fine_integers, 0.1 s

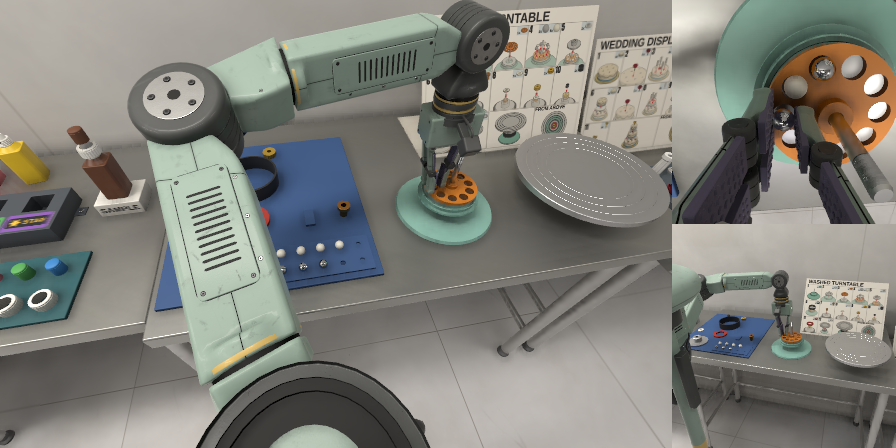R 637 -276 88, 0 -6 -100, -2 -100 6, 14. Base. Head -10 50. Camera 232 -13 485, 63 -11 -77, -17 -99 0
63668,-27633,8793,30772,-244,-55,1374,0,0,0,-1732,8742

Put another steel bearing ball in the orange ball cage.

63659,-27606,8489,30758,-247,-45,1009,-5,-14,-1,-1725,8722
